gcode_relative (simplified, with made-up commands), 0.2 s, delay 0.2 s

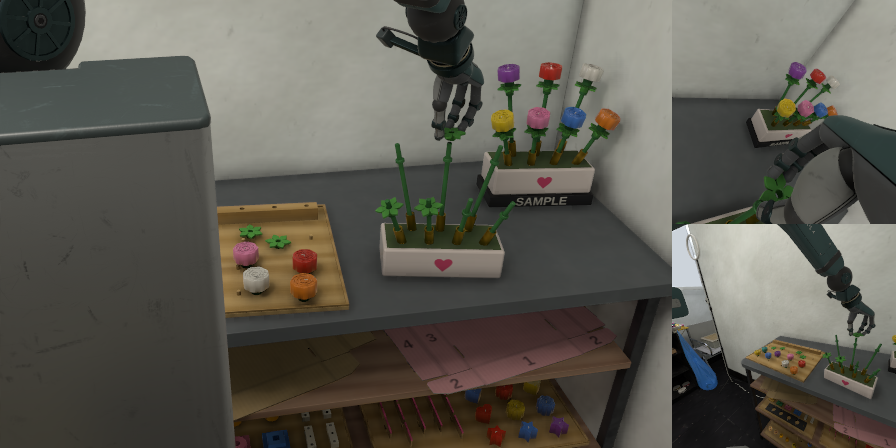R 510 -541 242, 9 6 -99, 50 -87 0, 27, tips 15 23 125, 24 59 126, 7 69 125. Base. Camera -433 -96 669, 83 -23 -51, -26 -97 2

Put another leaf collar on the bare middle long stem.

G91 G1 X0.3 Y0.8 Z-4.5 A0.0 B0.0 C0.0 S11.8
